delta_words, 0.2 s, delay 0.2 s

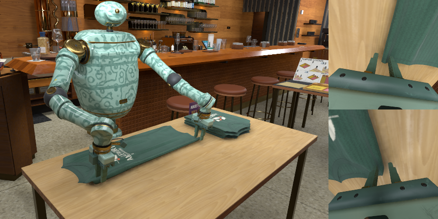R -233 562 903, -10 99 10, 68 14 -72, 29. L 205 564 1328, -11 99 11, -67 -16 72, 29. Base. Camera 597, 1 30 95, 100 -3 0

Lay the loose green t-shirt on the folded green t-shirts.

R up 19 away 2 tipnear 1 cw 1 tipright 1 L left 1 up 19 near 2 tipnear 1 cw 1 tipright 1
